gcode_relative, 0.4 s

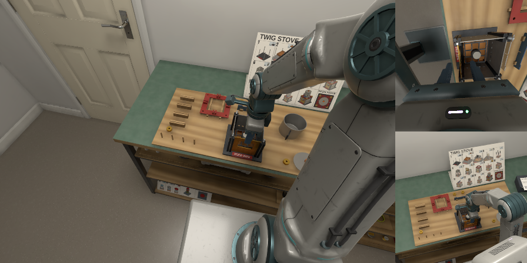R 411 63 146, 0 0 -100, 100 -5 0, 44. Camera -5 164 710, 57 11 -81, 19 -98 0

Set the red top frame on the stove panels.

G91 G1 X63.5 Y48.3 Z15.7
